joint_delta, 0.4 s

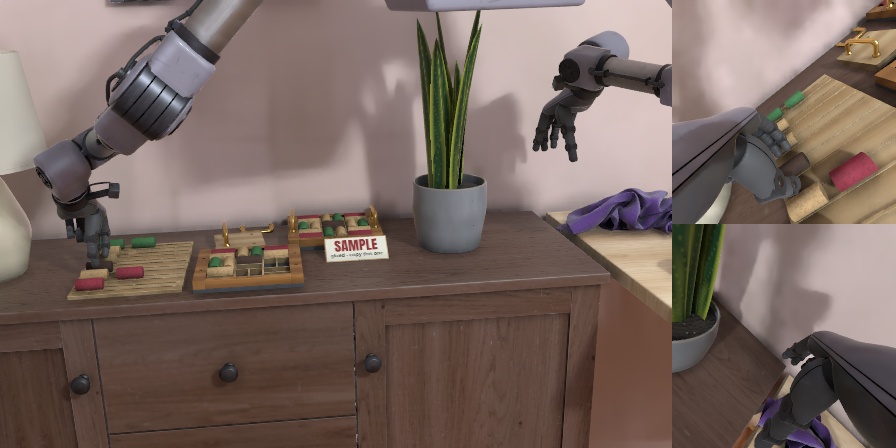R joints -37 28 137 9 -61 23, 301 -328 185, 0 1 -100, 100 0 0, 96, tips 15 -12 123, 26 105 124, 5 106 125, -16 106 122, -40 102 103. L joints -2 44 69 70 -41 -39, 412 577 42, 0 0 -100, -98 19 0, 36, tips 15 -22 124, 23 -73 125, 5 -72 125, -11 -40 66, -27 -37 59. Torso joints 599. Base. Camera -1003 505 499, 92 -26 -29, -28 -96 -3

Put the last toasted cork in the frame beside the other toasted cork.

R500501500500500501500 L520482463499506474486t500492500i500507500m500509500r500500500l500500499 B500500500
